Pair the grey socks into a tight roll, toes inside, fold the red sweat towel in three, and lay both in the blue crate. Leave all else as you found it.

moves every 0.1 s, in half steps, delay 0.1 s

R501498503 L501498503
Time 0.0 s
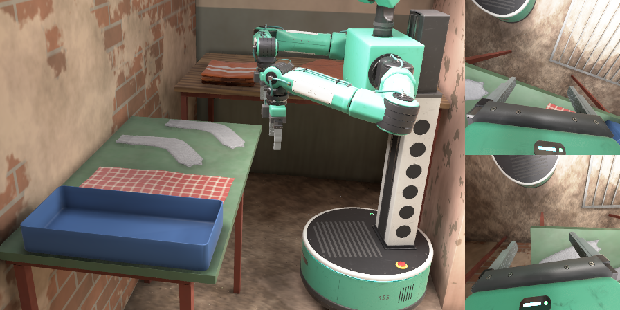C524 R534655726500600500506500400110e536608819 L536654629500600500506500400110e617612585

B503503503
B512509510
B524518520
R498502495 B535527530
B542534538
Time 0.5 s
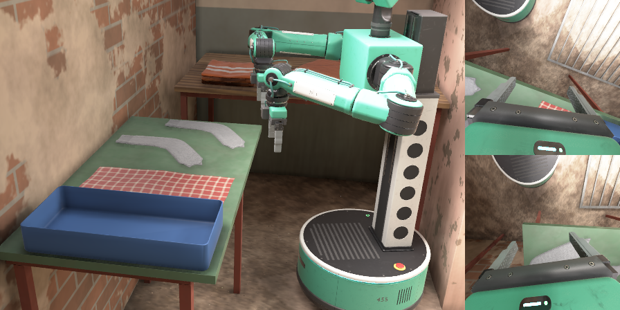C524 R530654720500600500509500400110e530609811 L536653623499600500509500400110e617612580

L502500496 B547538542
B548540543
B546538541
B540533536
B532526529
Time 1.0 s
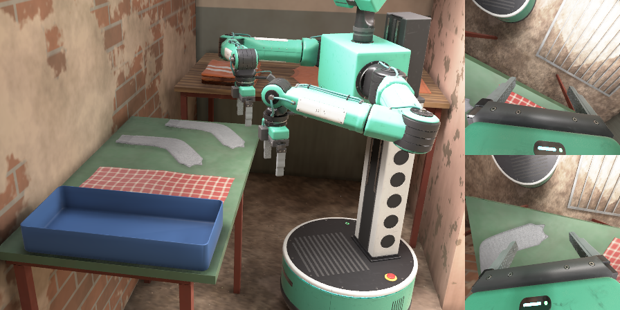C524 R512655675501600500524500403110e500608771 L533654581500600501525501403110e620612554

B521517519
B510508509
hold
hold
hold
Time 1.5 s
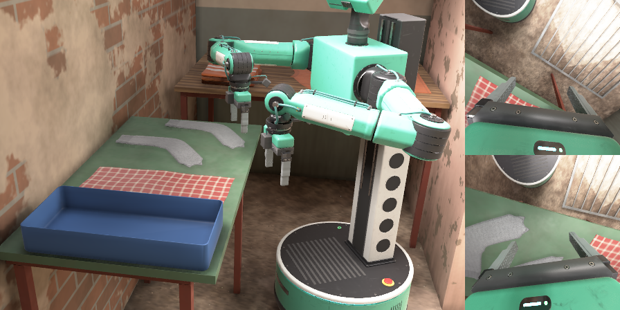C524 R509655663500600500529500404110e490608753 L534653569499600500529501404110e623612544

hold
hold
hold
hold
hold
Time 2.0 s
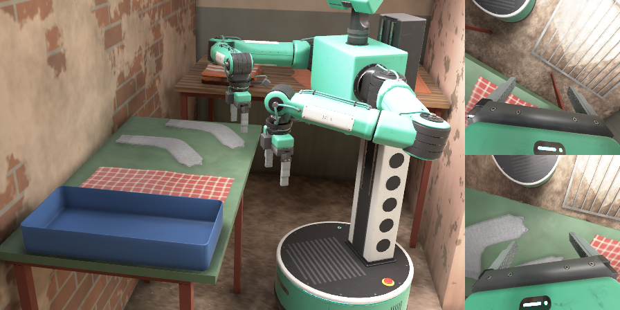C524 R509655662501600500529500404110e490609753 L534654569500600501529501404110e623612544

R499500502
R496500498498500504500
R493502496496498507500
R487504496495498511500
R479506494494498513500
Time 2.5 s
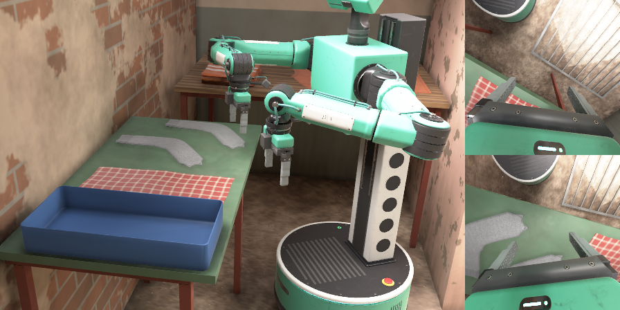C524 R507655662497600499530500405110e490608753 L534654569500600500529501404110e622612544

R472508488492498516500
R467508486491496522500
R463506484489494526500
R460504482488492530500
R455502478487490531500
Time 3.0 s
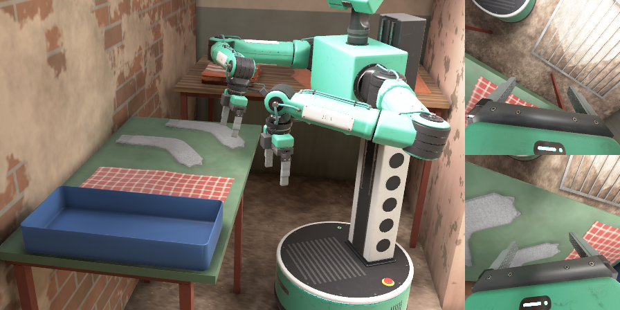C524 R499658658479597491533498406110e490608754 L534654569500600500529501404110e622612544

R452498476485486535500
R451492473485484539500
R452486472484482541500
R454480466483480543500
R459472462481476547500
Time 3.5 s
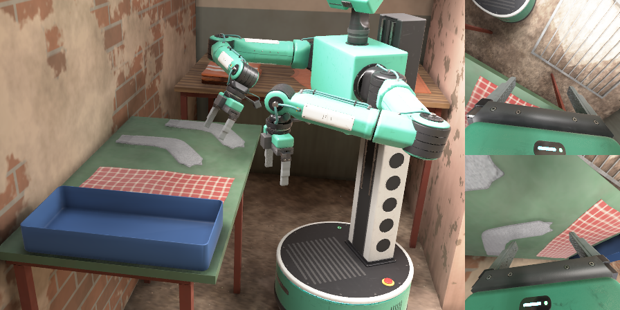C524 R486657651451583475546500411110e490607755 L534654569500600500529501404110e622612544

R466462456480472548500
R476450450478468549500
R491442442476462548500
R510430431472452548500e499498511
R533418425470444547500e499498511
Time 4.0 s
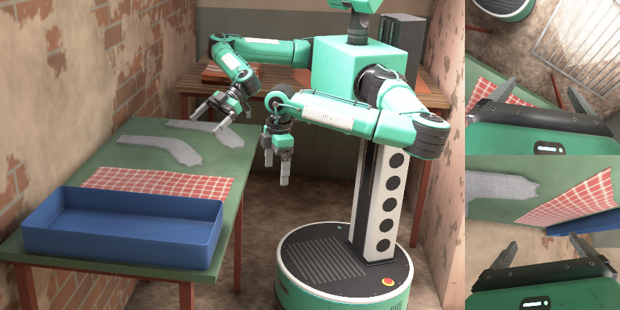C524 R479645637433550444568510427110e490606756 L534654569500600500529501404110e622612544

R560410425466436546500e499502511
R583414432469432540500e498502513
R598424446475430537500e499502511
R608434462480430535500e499504511
R615448479488430534500e499506511
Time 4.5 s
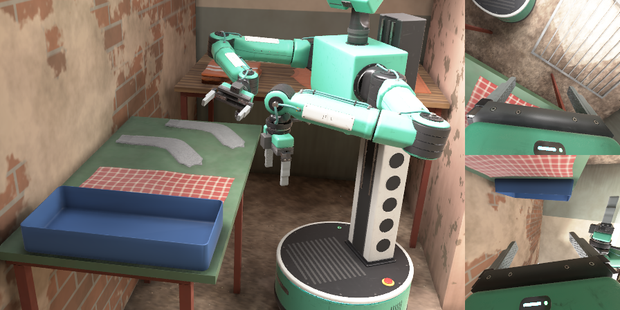C524 R495626620462513409591525466110e490605759 L534654569500600500529501404110e622612544

R618466496494430535500e499506511
R615484512499432538500e499506511
R609502527503434539500e499506511
R600522541508436542500e500504509
R586540552514440545500e500506509
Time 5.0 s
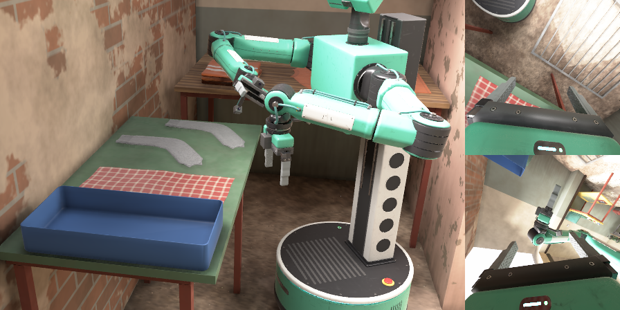C524 R527620620525508403578557525110e490604762 L534654569500600500529501404110e623612544

R569554559520444546500e499504511
R552564566523448545500e499502511
R532572571526454546500e499502511
R514576576530458548500e499506506
R494576575531464546500e499508506
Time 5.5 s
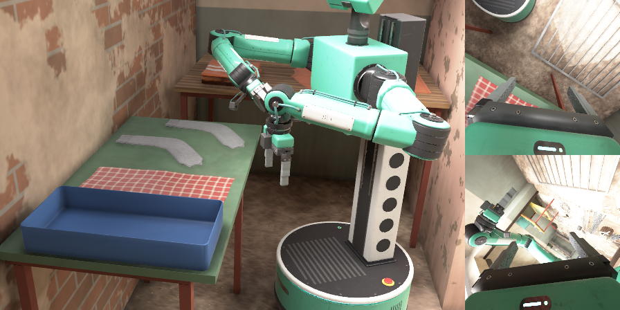C524 R540636635554543428530571564110e490604765 L534653569500600501529501404110e622613544

R478574576532468547500e500504504
R464566576533474546500e500500509
R455558573531478545500e500498509
R447552572532482543500e500498504
R442542567531486540500e500502500
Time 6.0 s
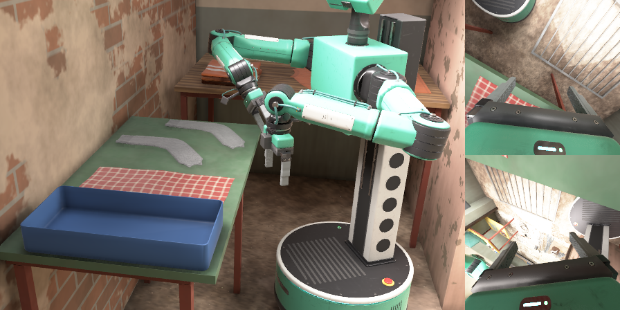C524 R533655655544580459485551584110e490604768 L534654569500600500529501404110e622613544

R438532563531490537500e500500500
R439524559528494534500e500500504
R443516552524496532500e500500504
R447510548522496529500e500500504
R453504541519498525500e501496498
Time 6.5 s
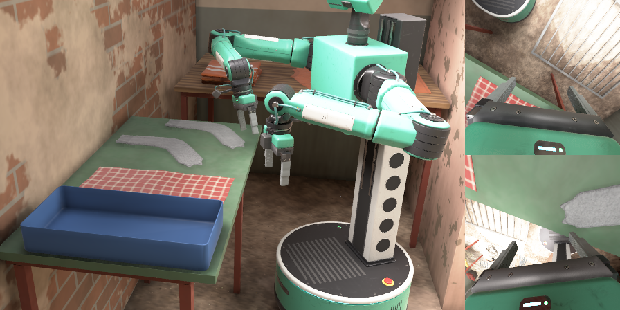C524 R517662670518597484467521592110e490604770 L534654569500600500529501404110e623613544

R459500538518500522500e500498500
R466498532515500519500e500502496
R474498525512500512500e499504502
R481498520508500511500e500502500
R489498513505500507500
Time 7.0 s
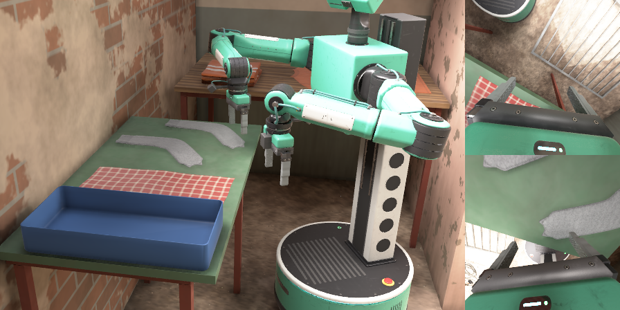C524 R507663678503600498465503593110e490604771 L534654569500600500529501404110e623612544

R496498507
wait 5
R503498504
hold
hold
R501498503500500500490
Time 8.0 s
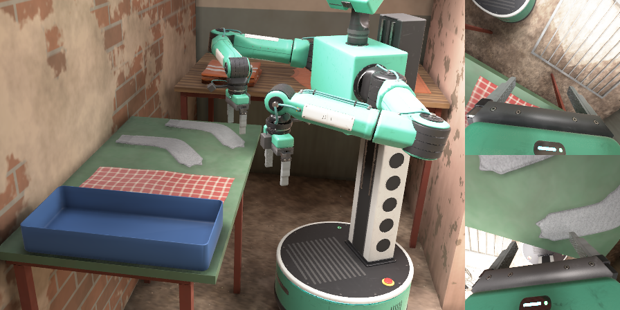C524 R507663679500600500464500593110e490604771 L534654569500600500529501404110e622613544

R501506503
R501518503500500500473
R503534504
R503546504499500502474
R502552505
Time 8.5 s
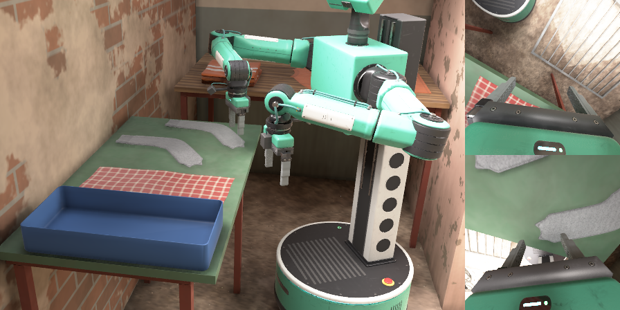C524 R507666679500600500464500593075e490606771 L534654569500600500529501404110e622613544

R502550505500500500494
R502544505
R501536503
R501524503
R501514503
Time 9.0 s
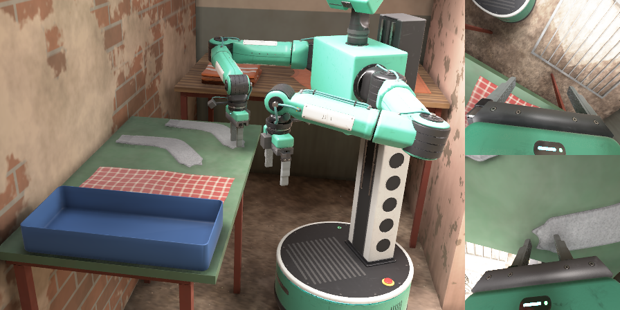C524 R507679680500600500464500593048e489613771 L534654569500600500529501404110e622613544

R502504501
hold
hold
hold
R500504504500500500488 L490498511504496504490
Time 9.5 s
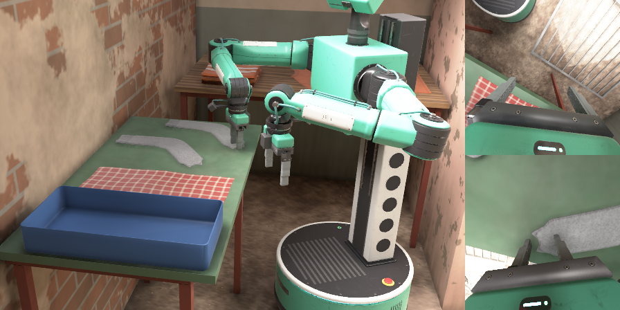C524 R507680680500600500464500593048e489614771 L534654569500600500529501404110e622613544

R498506508500500500476 L478498522509492509466
R497506510 L461498539517486515500
R498506508498500499490 L445496553526480520484
R497508510498500499490 L436492566533476523500
R497508510498500499493 L430486577539472524500
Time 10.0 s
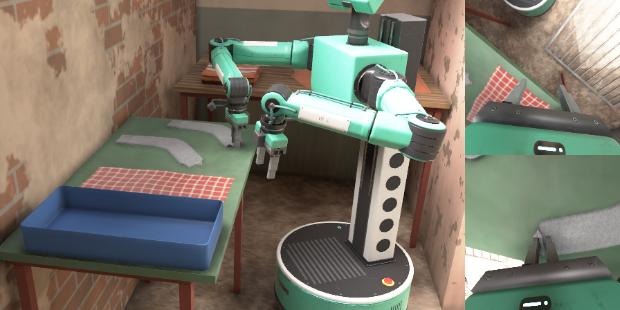C524 R506681681500600500464500593014e489614772 L525653578488598515539519410066e620613544

R499508511500500500493 L432478587546470520500e480506499
R500508509 L438472590550470516500
L445462589555468511500
R501502507 L451458590556468508500
R500490509 L459452587558470504500
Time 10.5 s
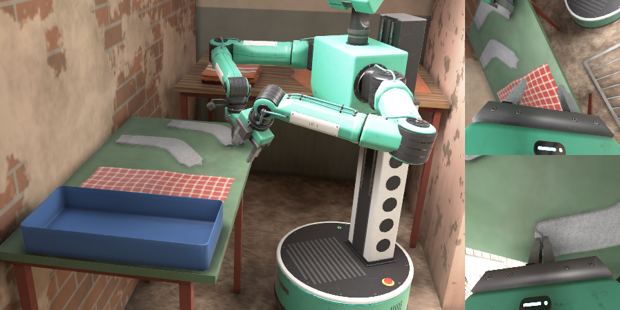C524 R506681682500600500464500593004e490614773 L509647600467581548555558440066e615616545

R499472511 L465448583558472500500
R497444514 L473444578558474495500e486510502
R496420518 L480442573557476493500e486506502
R490410520e505452521 L483442565559478489500
R486408515500498500500 L486442560558480486500
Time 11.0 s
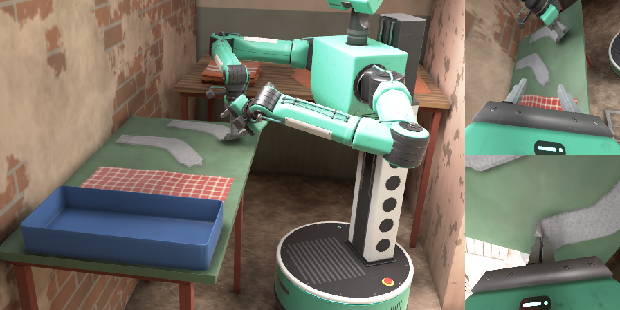C524 R505671685500600500464500593004e490609777 L502635618456555571567573485066e611619545

R468404502 L489440555559482485500
R453406492500496500500 L493442550558482482500
R437400482500494500500 L496442545557484479500
R433402478500494500500 L498444539558486477500e488532505
R428406473500494500500 L498444535559488476500e488548507
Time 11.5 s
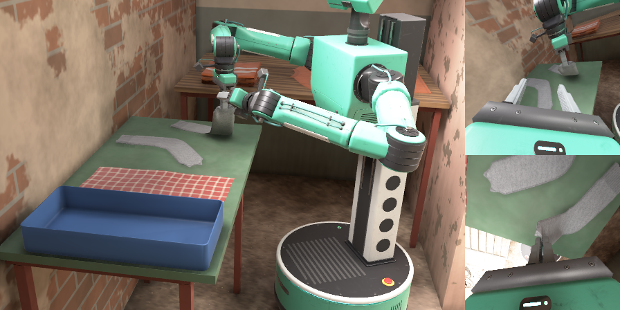C524 R493644684500600500461500592004e492597778 L499619632448519584577552536066e610622546

R427416471 L499448529557490475500e489558508
R422450464499496502500 L501450525554492476500e485562513
R419486456 L503456521552492477500e489560513
R415518447 L502466514541494480500e489548513
R417536443 L502476510529496487500e490536511
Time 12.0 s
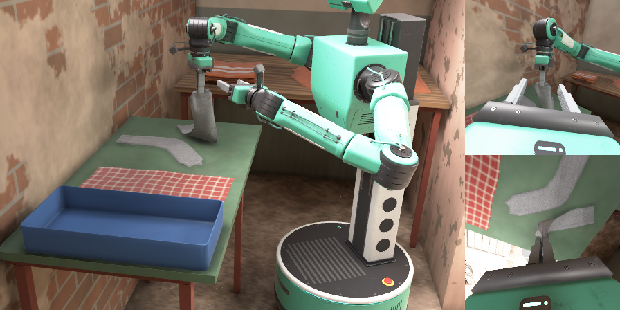C524 R472630674500600500458500591004e492590766 L499607638442491581581509558066e608635548

R435554446 L501486507514498494500e493520505
R460564451 L502494505
R489576459499500502500
R510582462
R519588462
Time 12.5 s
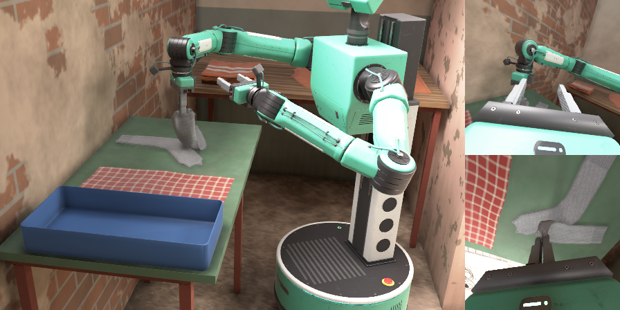C524 R461646661500600500458500591004e492597750 L499605639441486580580500560066e607639549

R519584462
R518574464
R519562467
R520552470
R518544473
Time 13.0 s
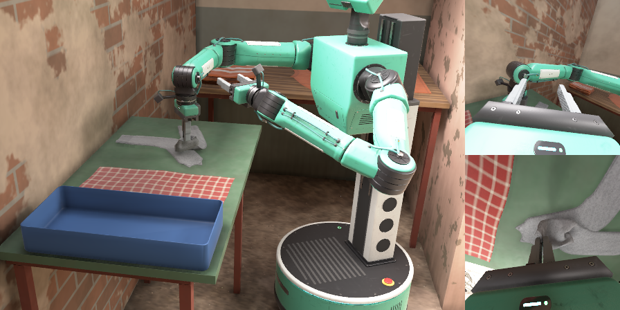C524 R465666651500600500458500591004e492607742 L499605639441486580580500560066e607639549

R513534478
R509520487
R504510496
R502502501
hold
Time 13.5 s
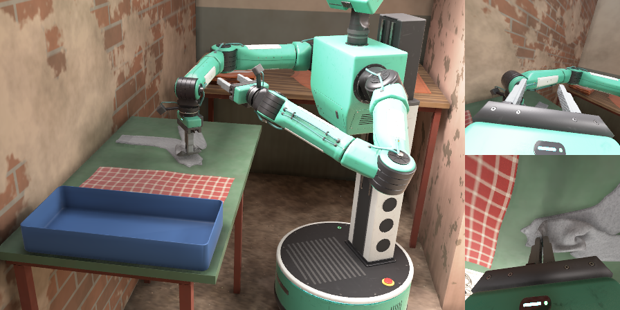C524 R467673647500600500458500591004e493612737 L499605639441486580580500560066e607639549

hold
hold
hold
L504496506
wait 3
R503502499
R504508497
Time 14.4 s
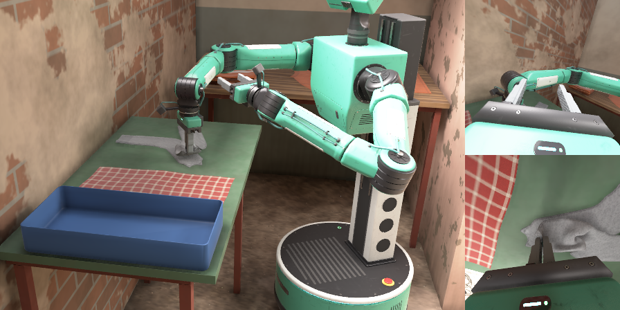C524 R467673647500600500458500591004e493612737 L499604639441486580580500560066e607639549

R508516493
R509518491
R509516491
R505510494500502500525
R505504494
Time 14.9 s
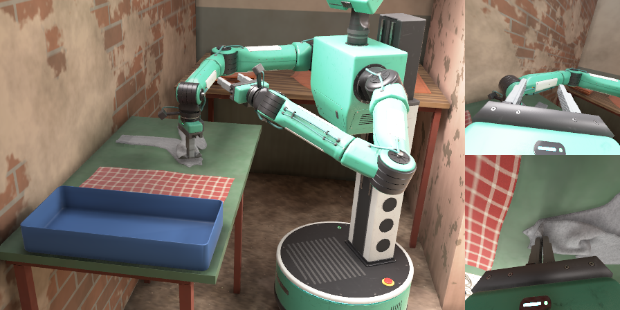C524 R469677644500600500458500591004e494614735 L499604639441486580580500560066e607638549

R508498493500500500540
R509496491500500500529
R508494488
R506490492
R504486496
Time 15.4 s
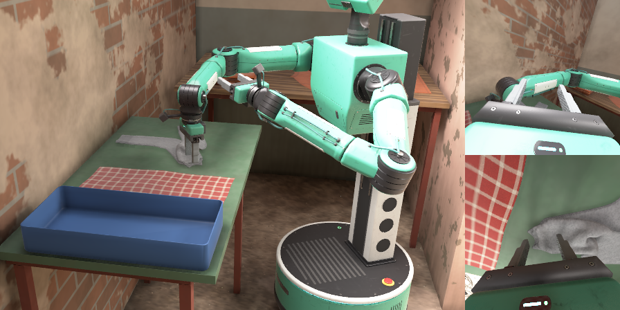C524 R470677642500600500459500591058e494614732 L499604639441486580580500560066e607638549

hold
hold
hold
R502502501
R502508501504500502500
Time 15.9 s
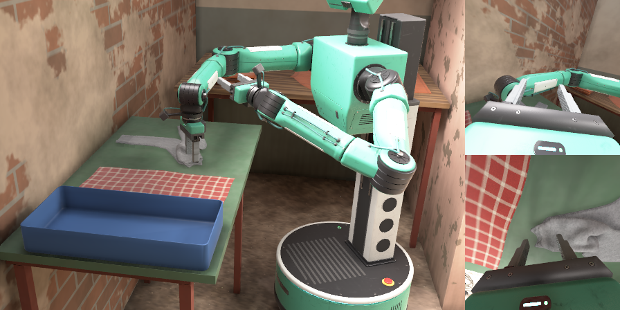C524 R470675641500600500459500591058e495613731 L499604639441486580580500560066e607638549

R501518503507500504500
R503524504507500504500
R501520503505500503500
R500514504504500504486
R498508508504500504500
